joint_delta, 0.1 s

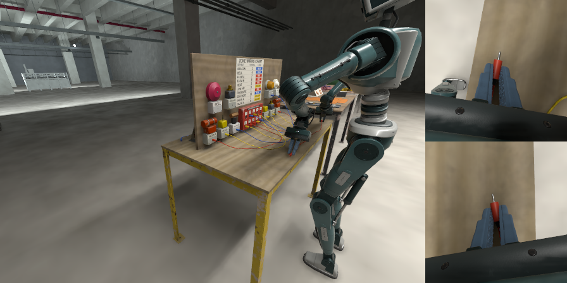R joints 66 78 -122 118 -150 72 -32, 262 -463 28, 8 -50 -86, -98 -18 2, 11. L joints 57 53 -113 126 -142 95 -2, 238 297 28, 2 48 -87, 100 -1 2, 11. Torso joints 488. Base. Camera -8 1164 420, 62 -69 -37, -75 -66 -2

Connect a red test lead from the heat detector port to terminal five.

R533530515539495520403489 L538502499550481515446489 B500500500
